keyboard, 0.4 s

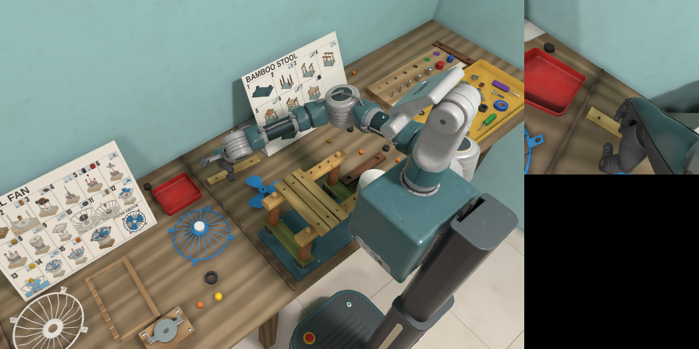R -117 1129 863, 7 99 -12, -49 14 86, 26, tips 16 18 107, 16 76 107, 6 43 74, -10 40 66, -22 39 59. Base. Camera 1181, 0 80 61, 100 0 0

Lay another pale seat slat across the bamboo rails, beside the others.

> d25 f3 w42 i6 j4 x6 thumb 0 2 0 index 1 -3 0 ring 0 0 -1
